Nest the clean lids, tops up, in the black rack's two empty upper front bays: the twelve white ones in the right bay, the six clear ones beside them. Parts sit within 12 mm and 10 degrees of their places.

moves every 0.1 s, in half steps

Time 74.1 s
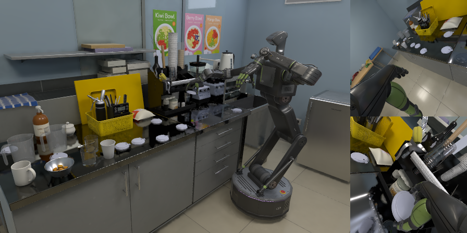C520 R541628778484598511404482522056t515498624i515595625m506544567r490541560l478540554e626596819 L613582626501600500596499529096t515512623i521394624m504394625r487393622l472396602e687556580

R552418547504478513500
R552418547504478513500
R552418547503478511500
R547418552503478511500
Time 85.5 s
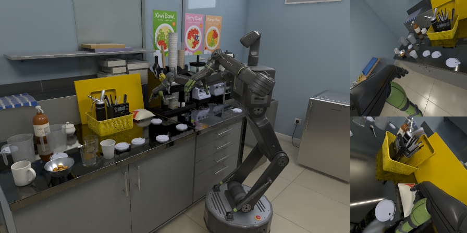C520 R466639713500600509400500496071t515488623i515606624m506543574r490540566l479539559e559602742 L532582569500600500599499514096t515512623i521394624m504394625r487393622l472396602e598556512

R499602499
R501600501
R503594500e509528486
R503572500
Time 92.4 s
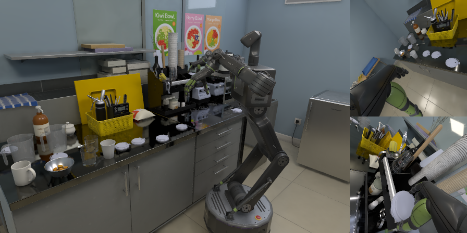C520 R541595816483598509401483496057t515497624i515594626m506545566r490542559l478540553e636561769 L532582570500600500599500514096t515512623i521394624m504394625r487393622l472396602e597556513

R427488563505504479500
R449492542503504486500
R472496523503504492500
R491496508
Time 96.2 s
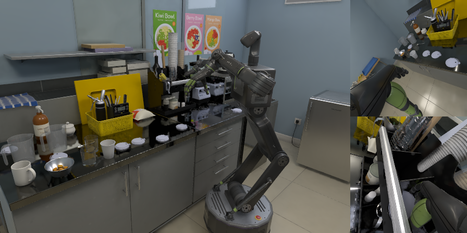C520 R530621825494599510400494497060t515496624i515596625m506545566r490542559l478540553e612566773 L532582570501600500599499514096t515512623i521394624m504394625r487393622l472396602e598556513

Rt500495500i500504500
Rt500497500i500504500
Ri500503500m500499504r500500502l500500502
hold
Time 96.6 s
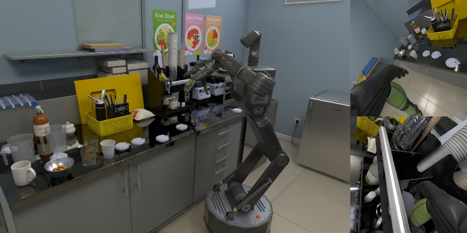C520 R530621825494599510400494497065t515492624i515600625m506544568r490542560l478540554e612566773 L532582570501600500599499514096t515512623i521394624m504394625r487393622l472396602e598556513

hold
Ri500501500r500500502l500500501
R500492497
R503480497r500499501
R503462497l501499501
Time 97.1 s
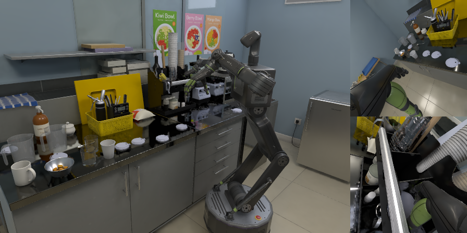C520 R530619825494599510400494497064t515492624i515600626m506544570r490542562l478540556e612566773 L532582570501600500599499514096t515512623i521394624m504394625r487393622l472396602e598556513

R503432497m500500501r500499501
R504408496m500500502l501500501
R510398490499500501500i500502499r500500501l500500501
R522408479498500504500r500500501l500500501
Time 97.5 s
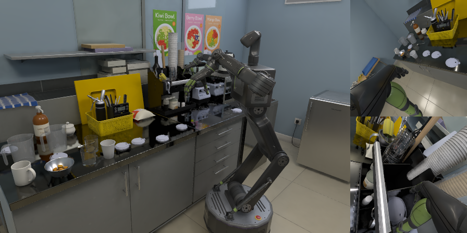C520 R531602824493599510400494497064t515492624i515599626m506543572r490541563l478540557e613564772 L532582570501600500599499514096t515512623i521394624m504394625r487393622l472396602e598556513

R546442459500498511500m500500501
R567478440499498520500m500500502r500500502l501500501
R580500427497498523500i500504499l501500501
R583510422497496523500l500500501
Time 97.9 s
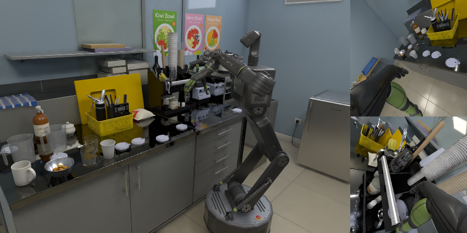C520 R543595813482598510402482496063t515492624i515598626m506543573r490541565l479539558e636560769 L532582570501600500599499514096t515512623i521394624m504394625r487393622l472396602e598556513

R579512423495496521500m500500501l500500501
R570512428495496521500r500499501
R553510445495498515500
R532506464497498508500
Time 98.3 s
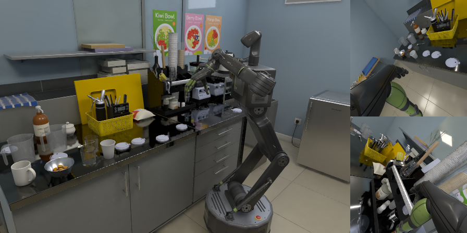C520 R557597799467594507406468494065t515492624i515601625m506543574r490540566l478539559e658566759 L532582570500600500599500514096t515512623i521394624m504394625r487393622l472396602e597556513

R515502483498498504500
hold
hold
hold
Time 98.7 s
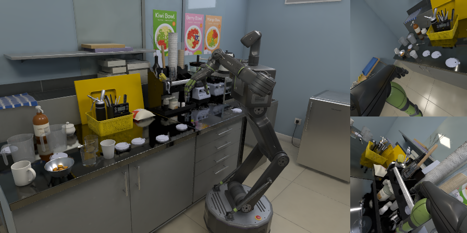C520 R559597797465594506406466494065t515492624i515601625m506543574r490540566l478539559e661567757 L532582570500600500599500514096t515512623i521394624m504394625r487393622l472396602e597556513

R500498497 B499500499
B491498489
B478496472
B467494457
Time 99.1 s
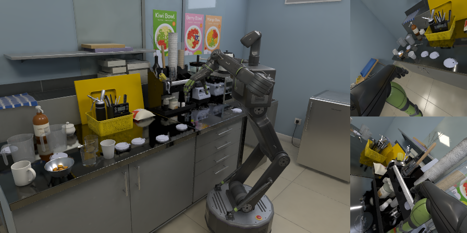C520 R566597800467594508406467497065t515492624i515601625m506543574r490540566l478539559e669567757 L531583574501600501599499510096t515512623i521394624m504394625r487393622l472396602e597556515

B465494454
B471495463
B485497481
hold
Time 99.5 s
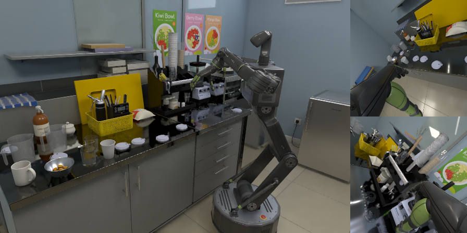C520 R601597811466593511407465508065t515492624i515601625m506543574r490540566l478539559e693567756 L542580590499600500600501499096t515512623i521394624m504394625r487393622l472396602e595556523

hold
hold
hold
hold
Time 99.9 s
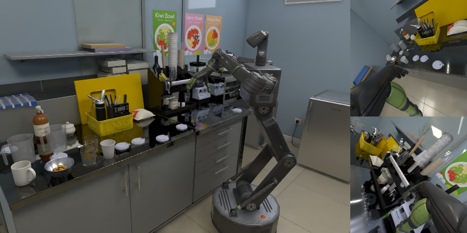C520 R595597809467594511406467507065t515492624i515601625m506543574r490540566l478539559e692567756 L536583588501600500600499500096t515512623i521394624m504394625r487393622l472396602e595556523

hold
hold
hold
hold
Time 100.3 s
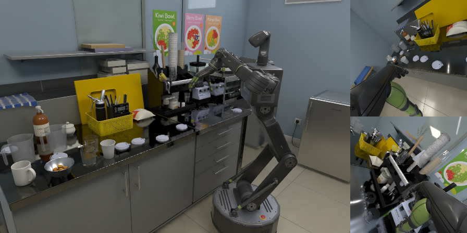C520 R598597810467594511406466507065t515492624i515601625m506543574r490540566l478539559e692567756 L539581589500600500600500500096t515512623i521394624m504394625r487393622l472396602e595556523

R502506496501494499500t500497499i500503499
R514516495503488497500t500495499i500504499
R529528492504480496500
R540540490504472493500
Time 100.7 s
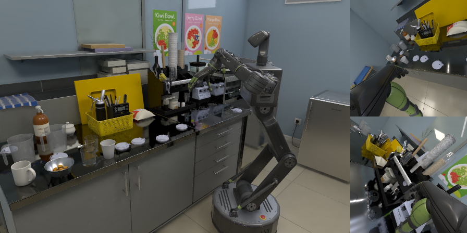C520 R600601809468594510405468498071t515488623i515605624m506543574r490540566l478539559e693571756 L538582589501600500600499500096t515512623i521394624m504394625r487393622l472396602e595556523

R544546489504466493500
R543548487504464493500
R541550488506464492500
R541550488506464492500
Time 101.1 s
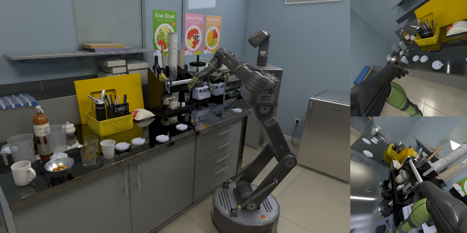C520 R610612806470595506408473473072t515487623i515605624m506543574r490540566l478539559e692578756 L538582589500600500600500500096t515512623i521394624m504394625r487393622l472396602e595556523

R541548488507464493500
R543548487507464493500
R543548487506464492500
R543548487506464492500
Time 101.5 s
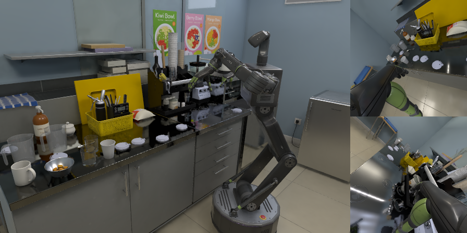C520 R619623804474597503417479448072t515487623i515605624m506543574r490540566l478539559e691581757 L538582589500600500600500500096t515512623i521394624m504394625r487393622l472396602e595556523

R540548487506464492500
R540550487506466492500
R543550487506466492500
R543548487506464492500
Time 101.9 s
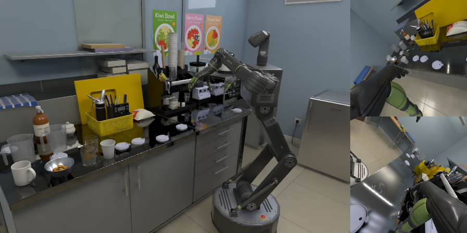C520 R629634802479598500433486427072t515487623i515605624m506543574r490540566l478539559e689583758 L538582589500600500600500500096t515512623i521394624m504394625r487393622l472396602e595556523

R543548487506464492500e491496508
R541548488506464492500
R543548487507464493500
R541548486507464493500
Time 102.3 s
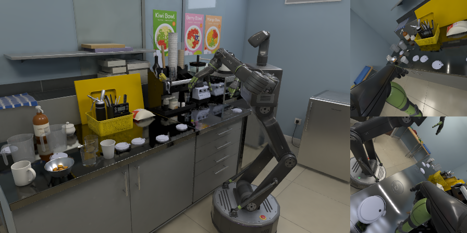C520 R639645799484599500455493411072t515487623i515605624m506543574r490540566l478539559e687584759 L538582589500600500600500500096t515512623i521394624m504394625r487393622l472396602e595556523

R543548487506466492500
R540548487506466492500
R536552488507468493500
R530554491506472495500
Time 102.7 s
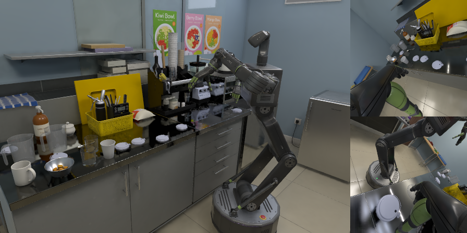C520 R648657797489599501479498402072t515487623i515605624m506543574r490540566l478539559e686585760 L538582589500600500600500500096t515512623i521394624m504394625r487393622l472396602e595556523

R519548493504484496500
R507536496
R503518497
R500504497
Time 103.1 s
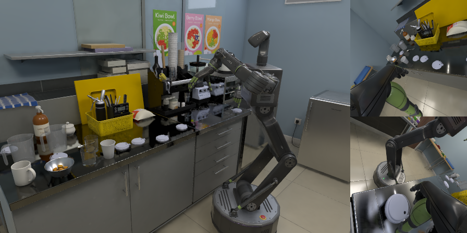C520 R651665796491600502486500401072t515487623i515605624m506543574r490540566l478539559e685588760 L538582589500600500600500500096t515512623i521394624m504394625r487393622l472396602e595556523

hold
hold
R499510499
R499526499499502499500
